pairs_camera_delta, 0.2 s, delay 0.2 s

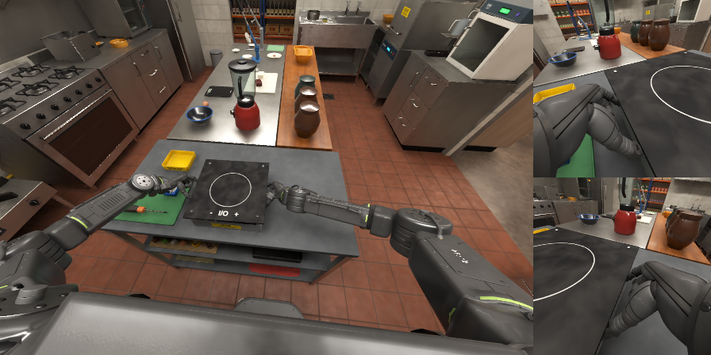R 0 74 733, -56 47 68, 9 -79 61, 59, tips 12 -11 103, 13 86 104, 5 37 62, -8 34 55, -18 33 50. L -301 49 751, 56 56 61, -11 78 -61, 53, tips 15 7 103, 13 -80 106, 5 -37 62, -8 -34 56, -18 -33 50. Base. Head 6 52. Camera 723, 0 -62 -79

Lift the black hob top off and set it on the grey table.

R: position x=-7 y=-1 z=-3 rotation rx=+0.3 ry=-0.8 rz=-0.8 grip=-4 thumb thumb_x=+7 thumb_y=+0 thumb_z=+0 index index_x=+7 index_y=-8 index_z=+3 middle middle_x=+0 middle_y=+0 middle_z=+0 ring ring_x=+0 ring_y=+0 ring_z=+0 little little_x=+0 little_y=+0 little_z=+0 | L: position x=+7 y=+1 z=-2 rotation rx=+0.1 ry=+0.9 rz=+0.9 grip=+1 thumb thumb_x=+2 thumb_y=+0 thumb_z=+0 index index_x=+9 index_y=-1 index_z=+0 middle middle_x=+0 middle_y=+0 middle_z=+1 ring ring_x=+0 ring_y=+0 ring_z=+0 little little_x=+1 little_y=+0 little_z=-1 | base forward=+0 left=+0 turn_left=+0.0
